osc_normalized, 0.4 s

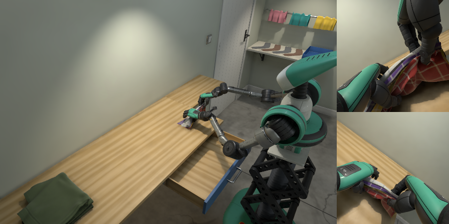R 621 -94 952, 13 15 -98, 98 12 14, 1, tips 16 36 124, 20 53 126, 4 52 125, -13 48 122, -27 49 109. L 657 1 892, 46 -20 -87, -88 -1 -47, 48, tips 15 -14 125, 21 -78 126, 4 -77 126, -13 -77 122, -28 -80 110. Base. Camera -80 1282 1924, 49 -67 -56, -80 -60 1

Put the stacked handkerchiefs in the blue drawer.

[0.000, 0.000, 0.000, 0.000, 0.000, 0.000, 1.00, 0.000, 0.000, 0.000, 0.000, 0.000, 0.000, 0.000, 0.000, 0.000, 0.000, 0.000, 0.000, 0.000, 0.000, 0.000, 0.012, 0.079, -0.014, 0.022, -0.010, -0.001, 0.29, 0.001, -0.024, -0.003, 0.000, 0.018, 0.000, 0.000, 0.011, 0.000, 0.000, 0.023, 0.000, 0.001, 0.046, -0.001, 0.000, 0.000, 0.000]
